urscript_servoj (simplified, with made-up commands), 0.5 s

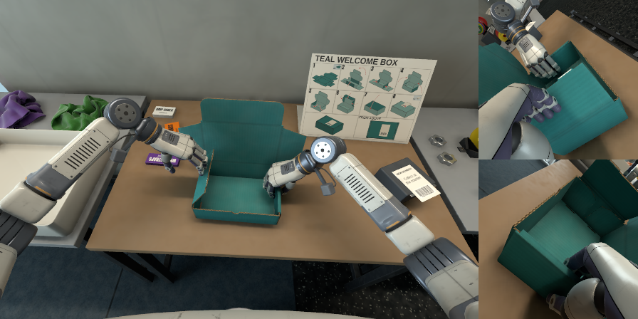R joints 27 30 -36 92 71 -78 -61, 482 -122 33, 0 0 -100, -2 100 0, 4, tips 15 40 124, 21 60 126, 3 59 126, -12 58 120, -27 56 109. L joints 41 40 -42 94 90 -80 -60, 503 152 132, 0 -7 -100, 8 99 -7, 70, tips 15 -4 124, 21 -90 125, 4 -89 125, -12 -90 122, -28 -92 108. Torso joints 741. Base. Head 0 52. Camera 125 0 666, 62 0 -79, 0 -100 0
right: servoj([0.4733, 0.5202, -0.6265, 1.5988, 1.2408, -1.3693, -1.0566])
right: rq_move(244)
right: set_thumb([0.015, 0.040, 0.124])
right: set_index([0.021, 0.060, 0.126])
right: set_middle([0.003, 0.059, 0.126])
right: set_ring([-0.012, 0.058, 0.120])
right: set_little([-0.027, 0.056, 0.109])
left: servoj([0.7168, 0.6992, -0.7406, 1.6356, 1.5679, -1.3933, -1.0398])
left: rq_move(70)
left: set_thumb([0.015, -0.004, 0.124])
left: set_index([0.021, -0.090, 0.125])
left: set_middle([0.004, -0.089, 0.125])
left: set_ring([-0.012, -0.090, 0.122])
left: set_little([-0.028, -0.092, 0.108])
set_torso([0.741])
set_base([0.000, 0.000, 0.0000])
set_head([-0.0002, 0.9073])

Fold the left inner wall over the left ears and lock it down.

right: servoj([0.4726, 0.5195, -0.6266, 1.5951, 1.2409, -1.3676, -1.0598])
right: rq_move(255)
right: set_thumb([0.019, 0.057, 0.117])
right: set_index([0.020, 0.045, 0.120])
right: set_middle([0.004, 0.054, 0.124])
right: set_ring([-0.012, 0.056, 0.120])
left: servoj([0.7297, 0.6071, -0.8278, 1.6283, 1.4343, -1.3638, -0.9539])
left: rq_move(67)
left: set_middle([0.004, -0.091, 0.125])
set_base([0.000, 0.000, -0.0002])
